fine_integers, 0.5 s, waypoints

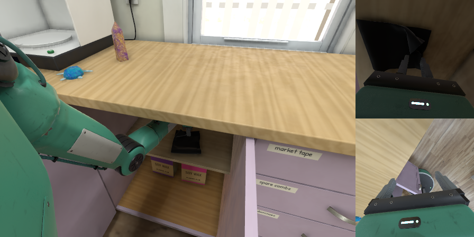R 643 -16 1081, 0 0 -100, 0 -100 0, 110. L 590 578 516, 12 12 -99, 61 77 17, 32. Camera 219 -20 1133, 36 71 -61, 88 -47 -2
64255,-1640,108113,31396,-12,-44,11000,58986,57811,51621,10065,28924,2350,3193

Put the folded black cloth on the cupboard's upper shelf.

64201,-1711,108105,31409,-13,-20,11000,55838,54032,54244,10014,28726,3028,3193
